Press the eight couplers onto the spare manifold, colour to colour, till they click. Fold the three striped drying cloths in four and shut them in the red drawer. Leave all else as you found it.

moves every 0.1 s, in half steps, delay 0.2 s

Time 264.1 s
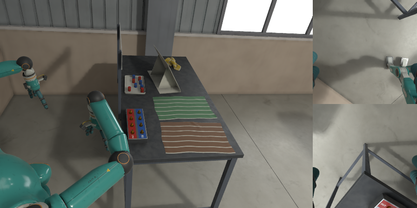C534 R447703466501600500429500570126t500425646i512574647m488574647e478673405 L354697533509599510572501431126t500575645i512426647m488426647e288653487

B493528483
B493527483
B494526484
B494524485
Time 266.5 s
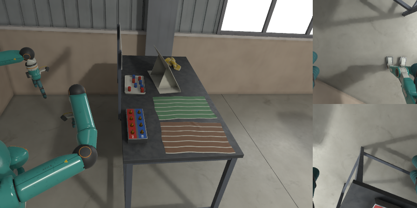C534 R427703476501600500442500581126t500425646i512574647m488574647e448673410 L347697559510599509559501419126t500575645i512426647m488426647e274653523

B502509498
B503511497
B503513497
B504515497
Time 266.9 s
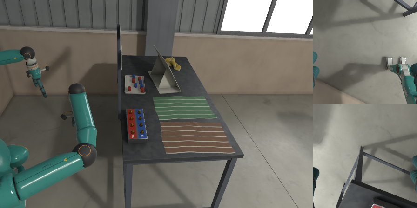C534 R426703478501600500442500582126t500425646i512574647m488574647e446673413 L346697562510599509559501419126t500575645i512426647m488426647e273653527

B504518496
B504520495
B505522495
B506523495
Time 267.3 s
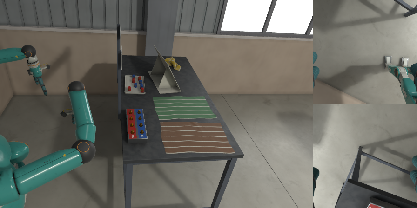C534 R424703484501600500443500582126t500425646i512574647m488574647e443673419 L345697568510599508558501418126t500575645i512426647m488426647e272653535

B506525495
B506527494
B507529494
B507530493
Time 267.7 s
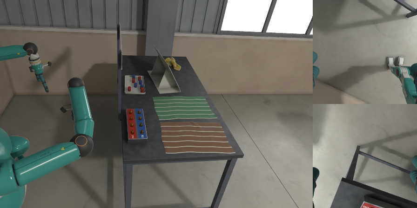C534 R421703493501600500445500583126t500425646i512574647m488574647e439673428 L344697578510599508556501417126t500575645i512426647m488426647e270653546

B508531493
B508533493
B508534492
B509535492
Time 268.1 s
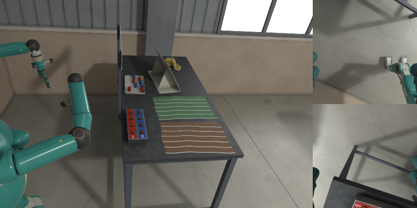C534 R418703504501600500446500584126t500425646i512574647m488574647e435673439 L342697591511599508555501416126t500575645i512426647m488426647e268653561

B509537492
B509538492
B509538491
B509538491
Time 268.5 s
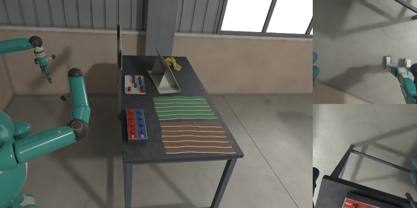C534 R414703517501600500448500586126t500425646i512574647m488574647e429673451 L341697606511599508553501415126t500575645i512426647m488426647e265653578

B510539491
B510540491
B510540491
B509541491
